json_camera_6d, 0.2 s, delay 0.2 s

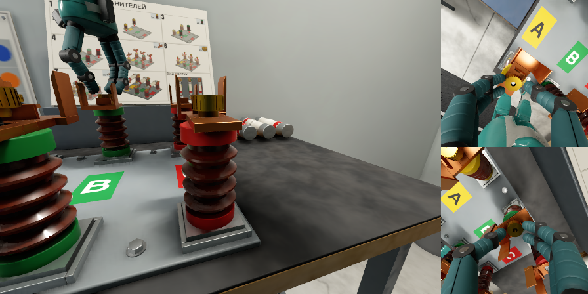R -225 -119 333, 0 95 30, 26 -29 92, 26, tips 0 -22 145, 12 21 146, -12 21 147. L -287 -32 67, 1 96 29, 66 -22 72, 30, tips 0 24 145, 12 -23 147, -12 -23 147. Base. Camera 142, 0 -96 -29
{"right": {"position": [-0.225, -0.119, 0.333], "rotation": [-0.965, -0.075, 0.250, 0.261, -0.290, 0.921], "gripper": 0.026, "thumb": [0.000, -0.022, 0.145], "index": [0.012, 0.021, 0.146], "middle": [-0.012, 0.021, 0.147]}, "left": {"position": [-0.287, -0.032, 0.067], "rotation": [-0.753, -0.186, 0.631, 0.658, -0.224, 0.719], "gripper": 0.030, "thumb": [0.000, 0.024, 0.145], "index": [0.012, -0.023, 0.147], "middle": [-0.012, -0.023, 0.147]}, "base": [0.000, 0.000, 0.000]}

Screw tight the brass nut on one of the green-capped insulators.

{"right": {"position": [-0.224, -0.113, 0.335], "rotation": [-0.841, 0.167, -0.514, -0.540, -0.246, 0.805], "gripper": 0.018, "thumb": [0.000, -0.019, 0.146], "index": [0.012, 0.017, 0.147], "middle": [-0.012, 0.016, 0.147]}, "left": {"position": [-0.286, -0.032, 0.067], "rotation": [-0.753, -0.186, 0.631, 0.658, -0.223, 0.719], "gripper": 0.030, "thumb": [0.000, 0.025, 0.146], "index": [0.012, -0.023, 0.147], "middle": [-0.012, -0.023, 0.147]}, "base": [0.000, 0.000, 0.000]}
